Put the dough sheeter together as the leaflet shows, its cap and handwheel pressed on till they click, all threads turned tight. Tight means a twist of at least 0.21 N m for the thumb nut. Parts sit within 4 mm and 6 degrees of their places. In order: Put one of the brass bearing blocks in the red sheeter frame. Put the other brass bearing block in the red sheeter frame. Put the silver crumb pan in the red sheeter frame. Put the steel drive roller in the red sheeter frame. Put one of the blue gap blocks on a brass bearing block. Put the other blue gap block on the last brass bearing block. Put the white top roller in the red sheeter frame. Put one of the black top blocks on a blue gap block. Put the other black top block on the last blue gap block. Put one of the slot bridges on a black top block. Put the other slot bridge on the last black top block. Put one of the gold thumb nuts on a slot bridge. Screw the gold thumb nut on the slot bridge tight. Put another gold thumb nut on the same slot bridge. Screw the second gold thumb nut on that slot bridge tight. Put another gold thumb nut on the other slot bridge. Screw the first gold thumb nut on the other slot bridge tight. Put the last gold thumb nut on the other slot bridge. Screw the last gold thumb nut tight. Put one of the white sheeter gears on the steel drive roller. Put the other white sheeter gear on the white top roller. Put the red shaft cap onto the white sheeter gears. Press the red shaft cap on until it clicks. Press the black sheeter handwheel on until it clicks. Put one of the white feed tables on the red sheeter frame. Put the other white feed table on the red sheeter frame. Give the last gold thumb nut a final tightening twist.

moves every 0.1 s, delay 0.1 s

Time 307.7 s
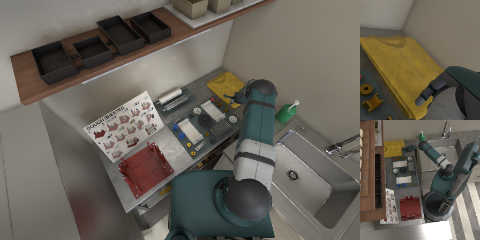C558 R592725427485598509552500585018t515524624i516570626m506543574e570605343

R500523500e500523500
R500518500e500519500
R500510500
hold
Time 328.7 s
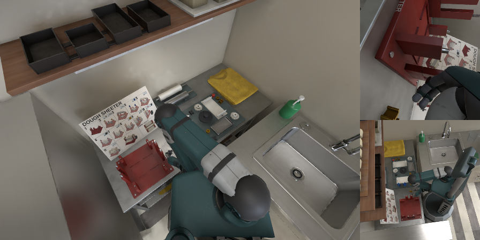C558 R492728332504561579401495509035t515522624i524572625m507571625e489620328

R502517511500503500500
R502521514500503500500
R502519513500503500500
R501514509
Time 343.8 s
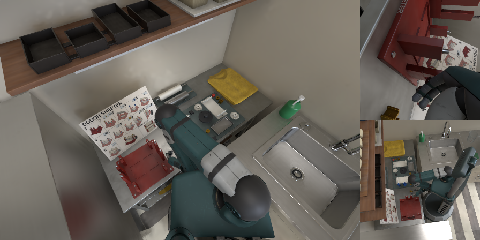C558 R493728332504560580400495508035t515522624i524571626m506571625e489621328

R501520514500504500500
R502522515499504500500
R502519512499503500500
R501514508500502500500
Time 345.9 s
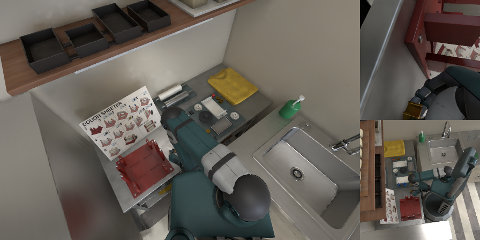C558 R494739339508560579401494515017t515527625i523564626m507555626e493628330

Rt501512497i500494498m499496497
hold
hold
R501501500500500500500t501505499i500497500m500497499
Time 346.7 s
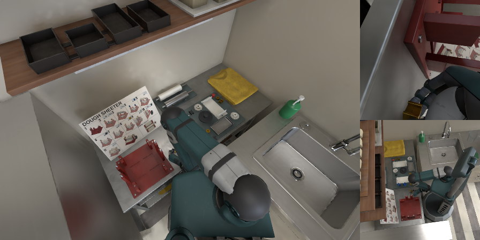C558 R494739339508560579401494515017t514528624i523564626m507556626e493628330

Rt501492500i500510500m500514500
Rt501498500i500508499
Ri500500499m500502500
R500496497t500502500
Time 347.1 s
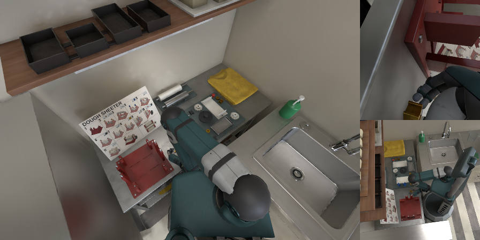C558 R494739339508560579401494515038t515520624i523574626m506571626e493628330

R500489493500499500500i501497500
R499485490500498500500
R498484489500497500500
R499484488500497500500
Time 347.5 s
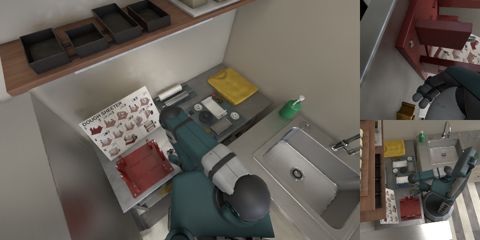C558 R494735336507561579401494513034t515522624i524572625m506571626e492625329

R500484489
R500488492500498500500
hold
hold
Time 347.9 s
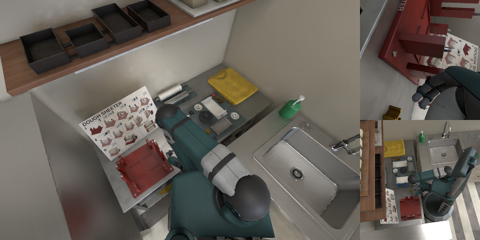C558 R493729332504561579401495509034t515522624i524572625m506571626e489621328

R500502502
R501510506500502500500
R501518511500503500500
R501521513500503500500
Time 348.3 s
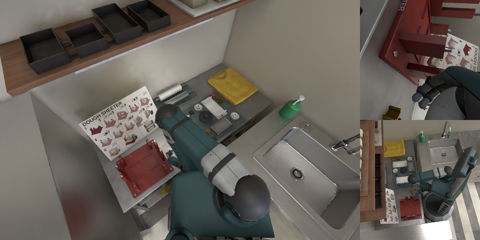C558 R493730333505561579401494510034t515522624i524572625m506571626e490622328

R501518512500503500500
R501513508
R500508505
R500504502
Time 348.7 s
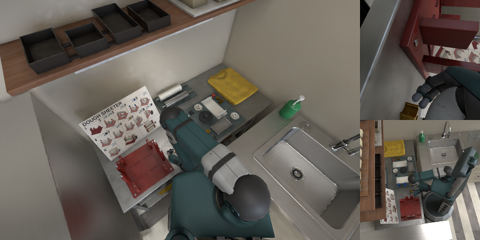C558 R494738338508561579401494514034t515522624i524572625m506571626e493627330

R501502501
R501501500499500500500
Rt500505500i500496500m500494499
hold
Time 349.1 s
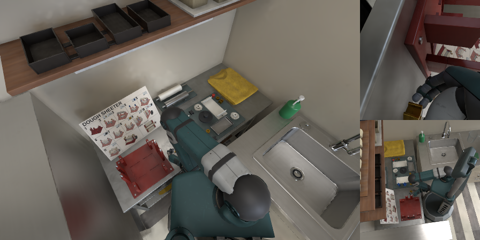C558 R494739339508561579401494514034t515522624i524572625m506571626e493628330

R500500500500500500500t500505500i500496500m500495500
Rt500504500i500495500m500496500
Rt500504500i500496500m500496500
Rt500504500i500495500m500495500
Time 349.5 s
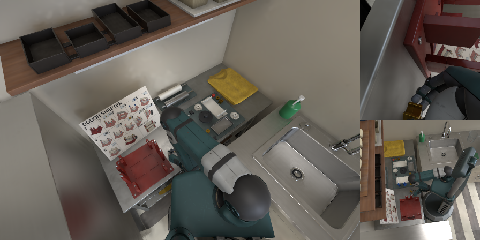C558 R494739338508561579401494514023t515528624i524568625m506565625e493628330

Rt500499500i500495500m500495500
Ri501500500m500495500
R501501500i500501500m500494500
Rm500494500
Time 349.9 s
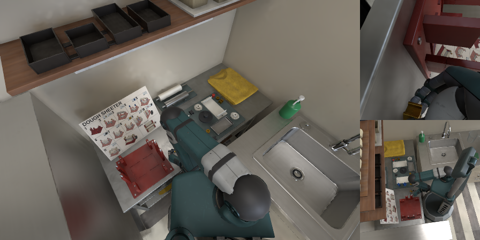C558 R494739338508561579401494514020t515528625i524564626m506559626e493628330

Rt500502500i500499500m500499500
Rt500506498i500497499m500499498
Rt501510498i500495499m500497498
Rt500510498m499495498
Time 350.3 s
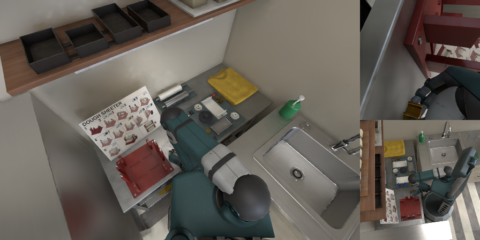C558 R494739338508561579401494514018t515528624i523565625m507557626e493628330

Ri500495499m499494497
hold
hold
R500493500
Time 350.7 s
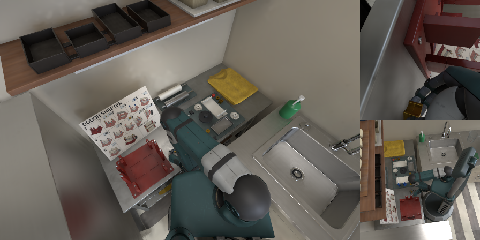C558 R494739338508561579401494514016t515530624i524564625m506557626e493628330

R500482500
R500464501499500500500t500505499m500498500
R500451501497500498500t500499500i500499500
R499448502490500493500t500499500
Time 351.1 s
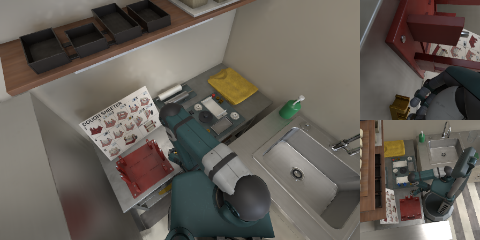C558 R494731338508562578401495514005t515537623i524560624m506552623e493619330

R499452503483500488500t500501501i500498501m500498501
R500470502487500490500i500497501
Rt500502501i500496500
R500499501t500504500i500494500
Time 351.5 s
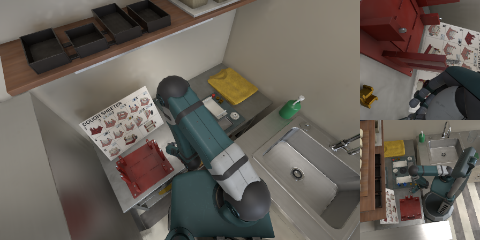C558 R493713339517572567401510514004t515536624i524559626m506552625e495586327

Rt500504500i500494500
Rt500504500i500494500
Rt500501500i500499499m501504500
R500506496502499501500t500493500i500510500m500509500
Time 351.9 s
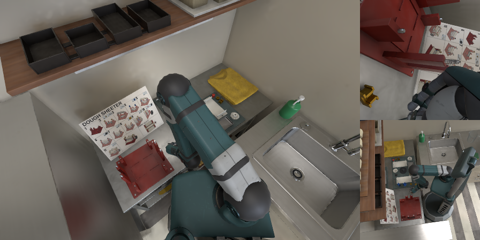C558 R494712339517573566402511514000t516540624i524552626m506551625e496585326

R500514490505497503500t500497500i500505500m500503500
R500519486507496504500t500489500i500512500m500511500
R500521484508496504500t500497500i500503500m500503500
R501525482509495505500t500487500i500512500m500513500
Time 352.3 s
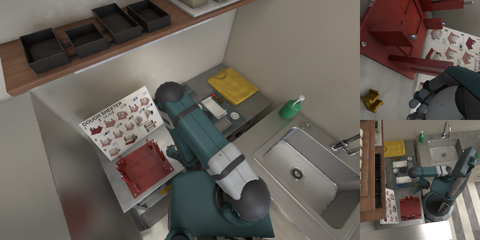C558 R493717335512569571401506511009t515535624i524559626m506558625e492596328

R502530479511494506500
R501523483508496505500
R501510492
R500501498501499501500
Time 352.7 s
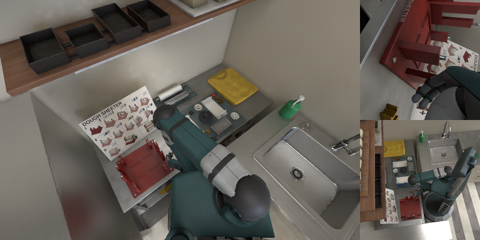C558 R494728328502560580400498504033t515523624i524571626m506571625e487621326

R500500500
R500500500500500500500
hold
R500507505500501500500
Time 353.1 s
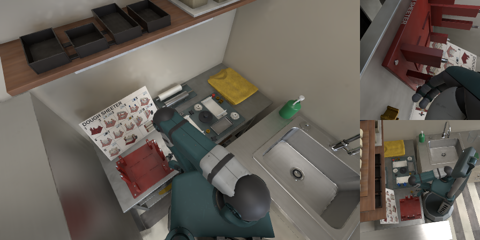C558 R494728328501559581400497504034t515522624i524571626m506571625e487623326

R500517512500503500500
R501521515499503500500
R501519513499503499500
R501515510500502500500
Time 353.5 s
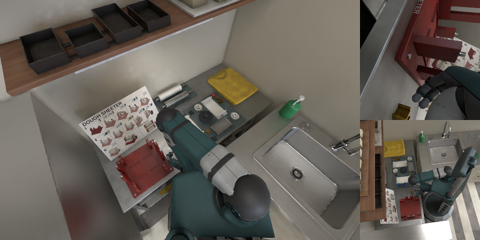C558 R494735332505559581400497508034t515522624i524571626m506571625e489626327

R500510507500502500500
R500505504
R500502501
hold
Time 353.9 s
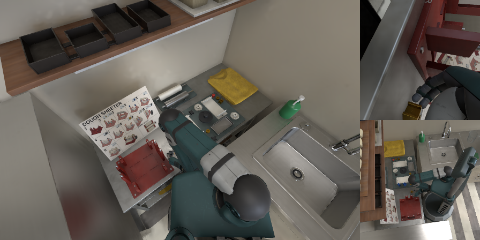C558 R494739335506559580401497510034t515522624i524571626m506571625e491629328

Rt500503500i500497500m500498500
Rt500506500i500494500m500495500
Ri500494500
Rt500505500i500494500m500495500
Rt500504500i500494500m500495500
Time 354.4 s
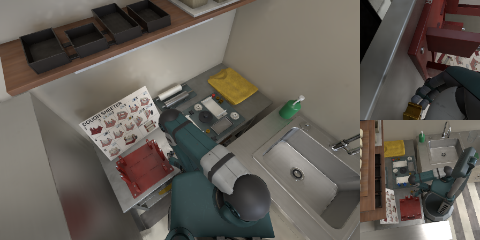C558 R494739335506559580401497510025t515527624i524567626m506567625e491629328

Rt500504500i500493500m500495500
Rt500499500i500499499m500495500
Rt500503499i500496499m500499500
Rt500508498i499495499m500499499
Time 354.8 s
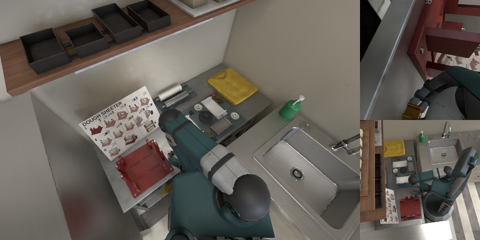C558 R494739335506559580401497510020t515527625i524563626m506562626e491629328

Rt501512497i499494498m500498498
hold
Rt501509498i500494498
Rt501507499
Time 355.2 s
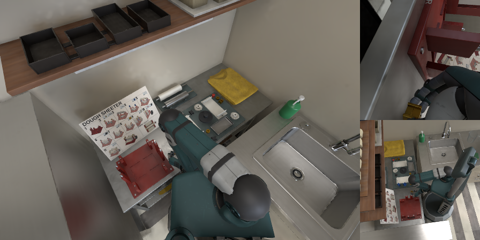C558 R494739335506559580401497510018t515529624i524563626m506562625e491629328

Rt502508499
Rt502509498i499494499
Rt502511497i499493498m500497499
R500494500
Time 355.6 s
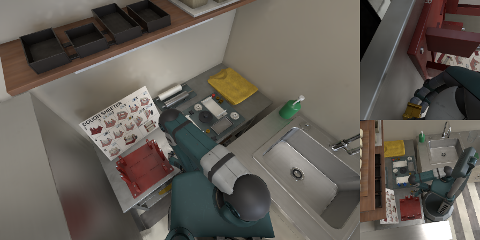C558 R494739335506559580401497510018t515529625i524562626m506562625e491629328

R500485500
R500469501497500498500t502507498i498494498m500499500
R499453502493500495500
R499448503487500490500t502508498i498493498m500498499
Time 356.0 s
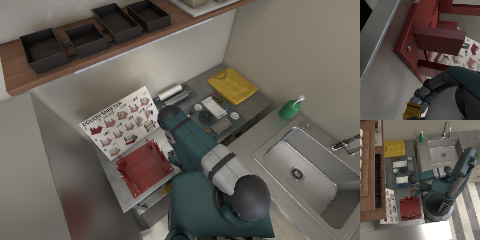C558 R494732335507561579400499510018t515530624i525563626m506562625e491621329

R499450503482500486500t502510498
R498452502479500484500i499492498
R496452502478499483500
R492452501479498483500
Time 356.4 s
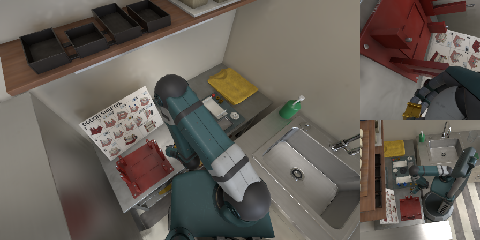C558 R493711335520575563402520508017t515530624i524563626m506561625e496578323

R483455497486496489500
R472460494495493497500
R461476491505491506500
R455491487511489513500
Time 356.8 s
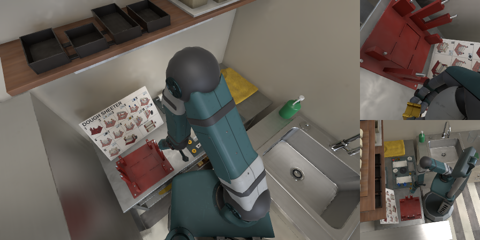C558 R486692334529582549407535496017t515530625i525563626m506561625e506550303

R454499484512488514500
R453501481510488514500
R454501477507489512500
R455501474505489510500
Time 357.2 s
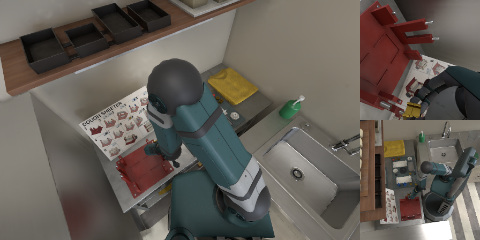C558 R467690328504577564403519484017t515530625i525563626m506561625e496553298

R455501472505488510500
R457502469505488511500
R458502466506489515500
R460502464506489518500
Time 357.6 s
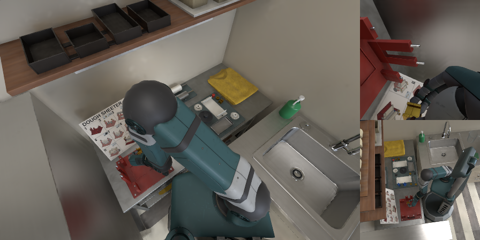C558 R447690317482571569405506469017t515530625i525563626m506561625e485560291

R460501462504488514500
R462503462501489507500
R472515470500492503500
R484526481500495502500
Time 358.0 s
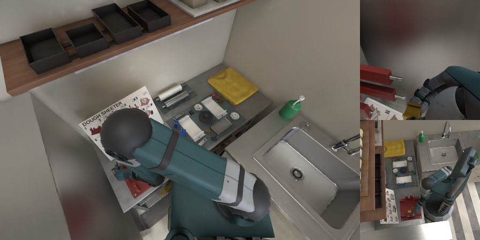C558 R429690302459562567412491454017t515530625i525563626m506561625e475569283

R492520491
hold
R501500498
Rt503510497i498491498m500499500
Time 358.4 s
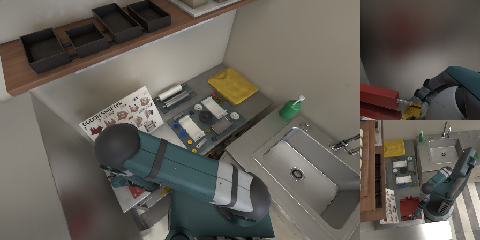C558 R425697297455561565414490450017t515530625i525563626m506561625e469577280

hold
hold
R500505500497501499500
R501510499495502499500
